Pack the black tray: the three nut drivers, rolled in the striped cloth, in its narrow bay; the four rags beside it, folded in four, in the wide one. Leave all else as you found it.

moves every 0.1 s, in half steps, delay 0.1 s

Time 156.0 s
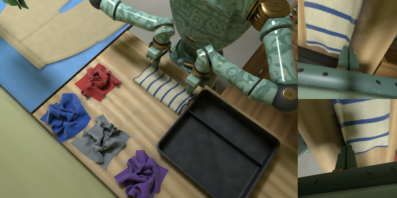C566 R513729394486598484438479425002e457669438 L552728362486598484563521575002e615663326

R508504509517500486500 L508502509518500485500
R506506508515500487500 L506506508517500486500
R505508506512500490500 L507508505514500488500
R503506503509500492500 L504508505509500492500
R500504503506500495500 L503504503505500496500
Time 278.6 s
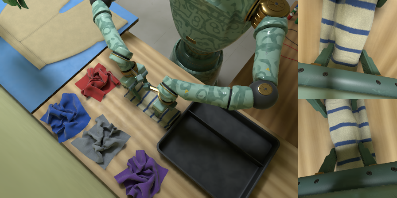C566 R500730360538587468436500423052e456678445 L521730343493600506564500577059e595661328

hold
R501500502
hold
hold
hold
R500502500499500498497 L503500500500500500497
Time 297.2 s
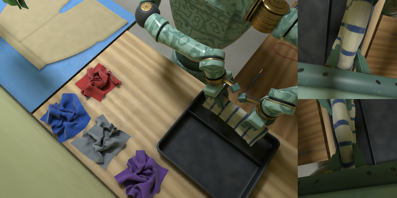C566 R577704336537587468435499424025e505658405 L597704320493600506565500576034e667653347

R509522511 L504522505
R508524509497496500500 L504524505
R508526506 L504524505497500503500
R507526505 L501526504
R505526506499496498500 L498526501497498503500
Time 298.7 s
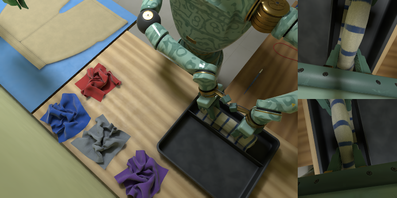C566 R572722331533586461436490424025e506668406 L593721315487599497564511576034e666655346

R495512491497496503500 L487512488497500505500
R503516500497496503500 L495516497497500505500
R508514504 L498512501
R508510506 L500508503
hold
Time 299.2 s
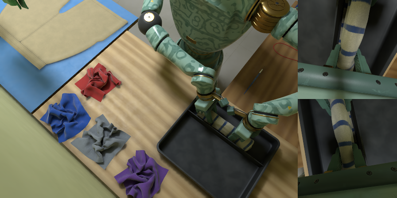C566 R571726329531586459437486424025e507670406 L592725313485599495564514576034e665656344

hold
hold
hold
R507500505 L498500501
R508502506 L498502504
R508504506 L500502506
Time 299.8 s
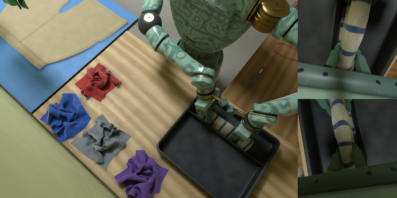C566 R571727329531586459437486424025e507670406 L592726313485599495564514576034e665656345

R508504506 L500502506
R508506506 L500504506
R508506506500498500500 L500504506
R509506508 L500504506
R509506508 L500504506501500502506
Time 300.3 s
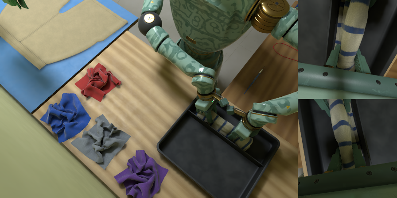C566 R571728330531586459436486424025e507671406 L592728314485599495564514576034e665656345

R508506506e503514503 L500504506
R507504505 L501504504500498500506
R504504505500498500506 L501504504500500500506
L500502503500500500506
R500500500500500500500 L500500500500500500506
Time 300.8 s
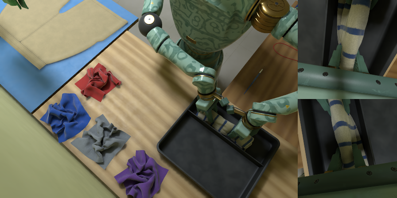C566 R572729331531585458437486424024e508673407 L593729315484599495563514576026e666656346

R500498500
R501500502 L500500500500500500506
R501500502
hold
hold
R501500502500498500490
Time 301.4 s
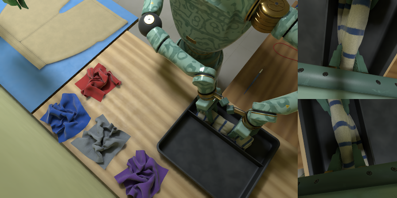C566 R572729331531585458436486424024e507673407 L593729315484599495563514576025e666656346

hold
R501498502503496500510
R500498503503496500505
R498498501500498500512
R497498500 L500500500500500500506
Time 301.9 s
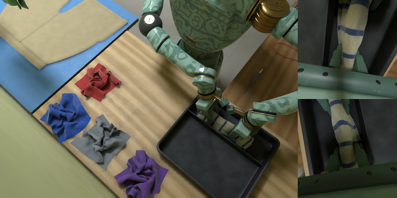C566 R572729331531586459437487424028e508673407 L593729315484599495563514576025e666656346

R497496500500498500510
hold
hold
hold
R498484504
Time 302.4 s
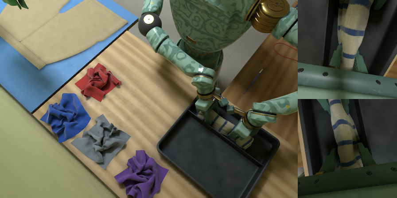C566 R572729330532586460437487423050e507673407 L592729315484599495563514576025e666656346

R495468509498502501503
R489454515
R483444520501502502500
R478440524504506502500
R474444525507512502497
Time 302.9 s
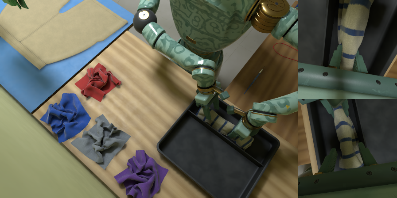C566 R569718334530586459436486425053e500665407 L592729315484599495563514576025e666656346

R467448526511520501500
R461452528513524500500
R456456529514526501500
R455458530514526501495
R455462530514524501500
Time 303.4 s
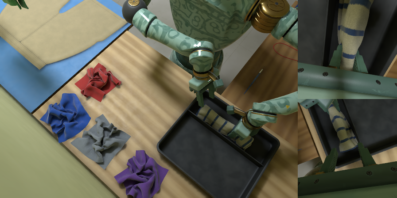C566 R560705341522590462423492437050e493655408 L592729315484599495563514576025e666656346

R449466530514524501500
R446468529514524501500
R446472529514522501496
R446476529513520500500
R451480526511518501500
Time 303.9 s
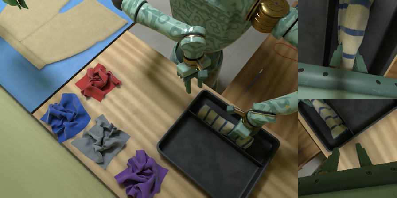C566 R546696349514594468411498455041e484644413 L592729315484599495563514576025e666656346

R461486519508514501500
R478492514506508500500
R488498507503504500500
hold
hold
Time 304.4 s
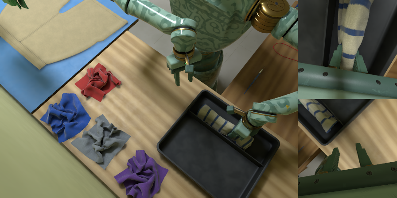C566 R537692354511596473406501466041e478639417 L592729315484599495563514576025e666656346

hold
R500498500 L503500503505500496500
L507498505509500489500
L509496505514502486500
L511496504520502483500
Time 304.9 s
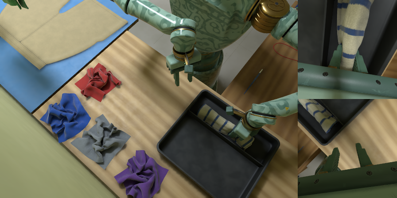C566 R537692354511596473406501466041e478639417 L593728316489599500564507577025e665656345

L512494505521500482500
L512494505521500482500
L509496505521500482500
L508496504520500480500
L508496501520500480500
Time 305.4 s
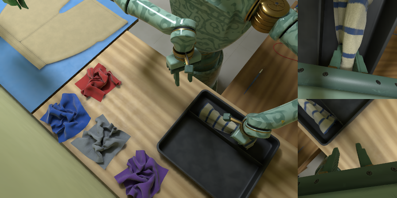C566 R537692353511596473406501466041e478639417 L596728317506598520563481575024e657657339

L508496501520500483500
L508496504520500483500
L508494504520500483500
L507496502520500483500
L507496502518500485500
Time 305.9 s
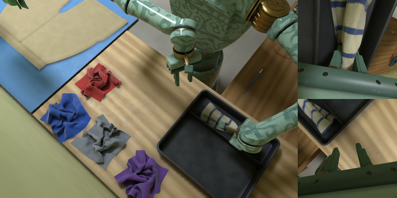C566 R537692353511596473406501466041e478639417 L599727317521590539558456569024e647657333

L505496503514500488500
L504496502506500492500
hold
L500498500502500499506
hold
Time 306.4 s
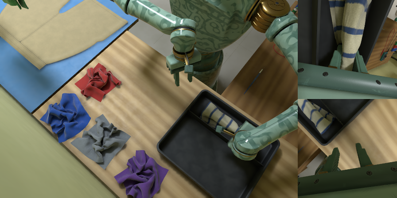C566 R537692353511596473406501466041e478639417 L600727318529584547554446564024e641657330

hold
hold
hold
L496496498497500505505
L493496495492500509520
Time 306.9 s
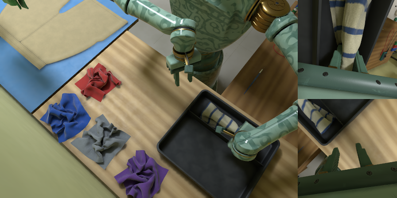C566 R537692353511596473406501466041e478639417 L599726317528584546554447565024e641657330

L495494494488500510500
L495494494485500513526
L495496494484500516500
L495500497484500516508
L496500498483500514500
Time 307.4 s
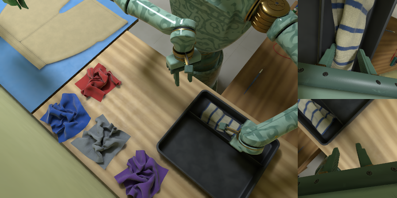C566 R537692353511596473406501466041e478639417 L598726315518592535560462571060e647657333

L497496497483500514504
L497490497485500513500
L497484497486500512500
L499480498489500509500
L499476498492500506504
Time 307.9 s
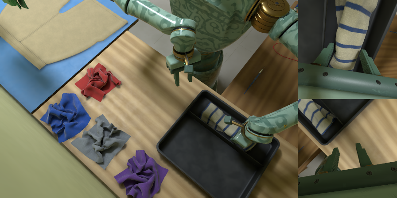C566 R537692353511596473406501466041e478639417 L597723314506598521563480575064e655656337

L497474500492500506500
L498474501492500506500
L500472500494500505500
L499472498494500505500
L498474501494500505500
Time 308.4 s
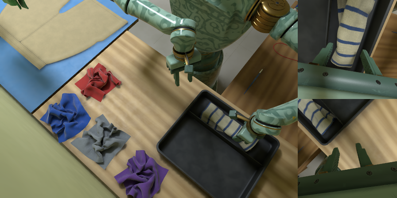C566 R537692353511596473406501466041e478639417 L596715314500599513564490576068e660655341

L500474500494500505500
L500474500494500505500
L498476501494500505500
L498476501495500504500
L498476501495500504500
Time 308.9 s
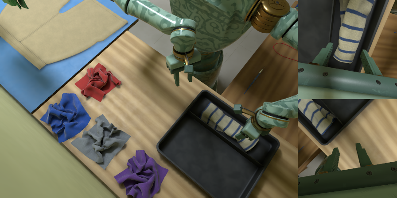C566 R537692354511596473406501466041e478639417 L596709314495600508564497576068e663654343

L498482501495500504500
L498490501
hold
L501498502
L501498502
hold
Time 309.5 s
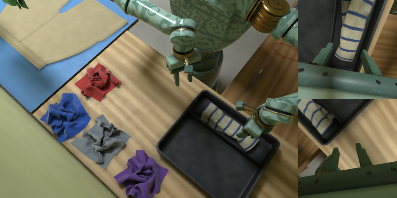C566 R537692353511596473406501466041e478639417 L596706314494600506564500576068e664654344

R497500503 L497498503500500500497
R481500511501498502500 L479492510500500500497
R458500522503494503497 L457486518498500501497
R435500534504490505500 L434482527e457484468
R420502541505488506500 L416480534499500498496e440482459
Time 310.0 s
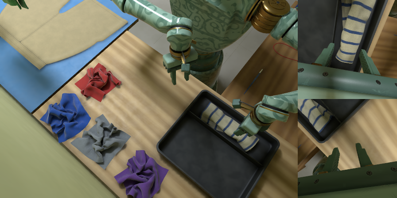C566 R531693357510596474407500463038e471640422 L589704317493600505564500577062e659652340

R414504544505488506500 L410478536
R414506544507488505500 L410484539500500500496
R418508543507488505500 L411486541
R420508541505488506500 L411488541500500500496
R421510540506488508500 L411490541
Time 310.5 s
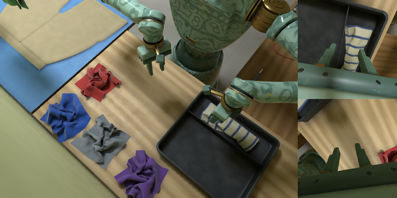C566 R508694369508598480412498452038e457643437 L565700327494600505564500577050e637648329

R423510539506488508497 L410492542497500500496
R427512538507486505500 L411494543
R429512536507486505500 L412496545498500501496
R432514534506488508500 L414498544
R433514533506488508500 L415498545500500500497
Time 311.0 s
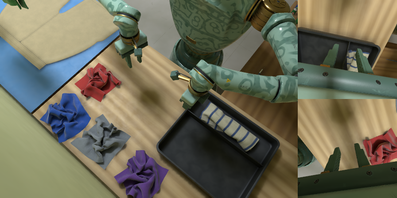C566 R487698379506599487419497441035e449646451 L539698339495600503564500577042e611644326

R438516532505488506500 L415500548
R439518530504490505497 L413502549
R442520528505492503500 L415508548
R444522526505492503500 L415514548500500503496
R448528525504492502500 L416520547501500504500
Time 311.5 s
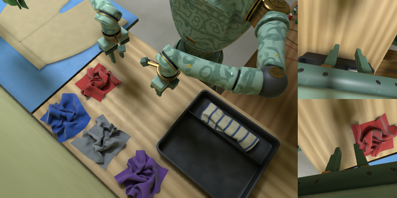C566 R471702387503600492425497434032e446649459 L518699351496600504564500577039e590643330

R451532526503494503500 L418526548
R452534524503494503500 L422532547
R453536521504492502497 L422534547500500503495
R457538520504492502500 L422538547501500504500e430524551
R461538519503494503500 L425540545
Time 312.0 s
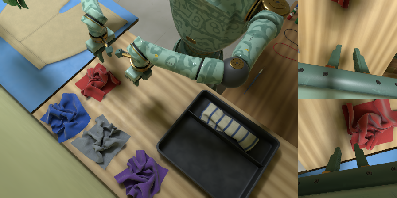C566 R456713395502600497431499427029e444657468 L493708366495600505564500577030e563649344

R466538516503494503500 L431540542
R470536514504494502500 L438538539
R479526510503496503500 L454528529
R488516507501498502500 L471518519500502503497
R495506504501498502500 L486510509
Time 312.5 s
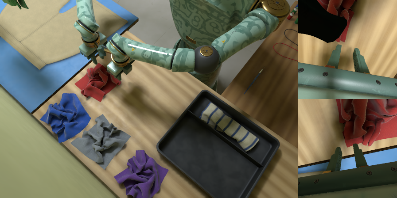C566 R448722398500600500435500424029e444661470 L477717376494600505564500577030e551656357

L497504503501500502500
hold
hold
L502498499
hold
hold
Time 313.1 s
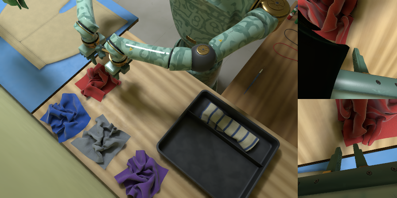C566 R447723399500600500436500424029e444661470 L475718377493600506565500576027e549657358

hold
R500500500 L500502500499500498500
R499502498 L496506498499500498494
R499504498 L494510500497500497500
R500506497499500498497 L493512501496500495496
R497508497 L493512501495500497500
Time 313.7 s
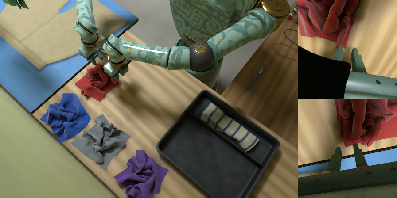C566 R447724398500600500436500424026e444662470 L474721377496600504565500576017e547658362

R497508497 L494514500495500497495
R497508497 L496514498496500495500
R497510497 L496514498496500495500
R497510497 L499516498
R500510497 L500518500499500498500
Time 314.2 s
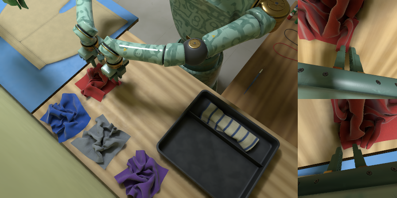C566 R446727397500600500436500423026e444663469 L472724376499600501565500576012e544660367

R500510497 L500516497499500498500
R497512497 L500514500499500498503
R497512497 L497512500
R499512498 L496510495500500500506
R500508500 L496506493
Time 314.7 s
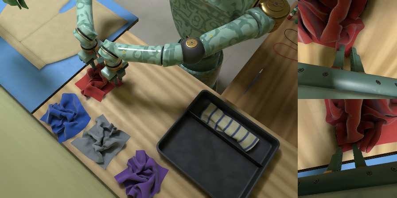C566 R445730396500600500436500423026e445666468 L472729376501600500565500576021e543664371

R501504502 L492502491498500501503
L494498492
R501500502 L496498495
hold
L500500500
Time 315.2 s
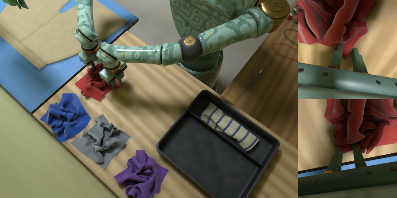C566 R446731397500600500436500423026e445666468 L470730374500600499565500576024e542664373

hold
hold
L501492502500498500500
L504486502501494502500
L506480500501492502500
L506476500500490500503
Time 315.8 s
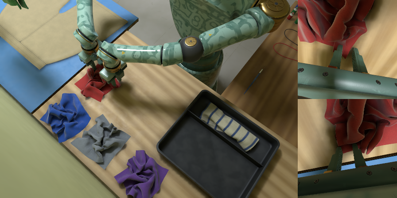C566 R446731396500600500436500423026e445666468 L471727374500600500562500579024e543663370

L505480503500482500500
L506488500500476500500
L504494499502470499500
L504498499500466500500
L503498500500466500500
